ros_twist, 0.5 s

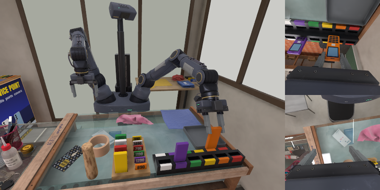R 387 -182 1101, 0 0 -100, 0 100 0, 110. L 696 414 1070, 57 3 -82, -5 100 0, 45. Base. Camera 1100 83 1405, -91 8 -40, 8 100 2

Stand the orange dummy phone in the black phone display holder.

right_twist: {linear: {x: 0.000, y: 0.000, z: 0.000}, angular: {x: 0.00, y: 0.00, z: 0.00}}
right_gripper: {position: 0.110}
left_twist: {linear: {x: 0.066, y: 0.055, z: -0.011}, angular: {x: 0.00, y: 0.00, z: 0.00}}
left_gripper: {position: 0.041}
cmd_vel: {linear: {x: 0.000, y: 0.000}, angular: {z: 0.000}}
